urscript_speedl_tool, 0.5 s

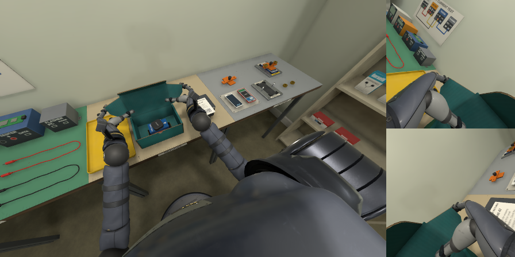R -85 409 479, -85 17 49, 50 0 87, 96, tips 15 -12 123, 23 105 124, 6 106 125, -10 40 66, -21 39 60. L -316 411 369, 16 18 97, 99 0 -17, 96, tips 15 12 123, 24 -103 125, 6 -106 125, -10 -40 66, -21 -40 59. Base. Camera 568, 0 83 56, 100 0 0

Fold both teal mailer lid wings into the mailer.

speedl(in_tool([-0.008, -0.073, -0.042, 0.07, 0.00, -0.01]), a=5) # right
rq_move(0) # right
set_thumb([0.000, 0.000, 0.000]) # right
set_index([0.000, 0.000, 0.000]) # right
set_middle([0.000, 0.000, 0.000]) # right
set_ring([0.000, 0.000, 0.000]) # right
set_little([0.000, 0.000, 0.000]) # right
speedl(in_tool([-0.008, 0.071, -0.044, -0.07, 0.00, 0.01]), a=5) # left
rq_move(0) # left
set_thumb([0.000, 0.000, 0.000]) # left
set_index([0.000, 0.000, 0.000]) # left
set_middle([0.000, 0.000, 0.000]) # left
set_ring([0.000, 0.000, 0.000]) # left
set_little([0.000, 0.000, 0.000]) # left
set_base([0.000, 0.000, 0.000])
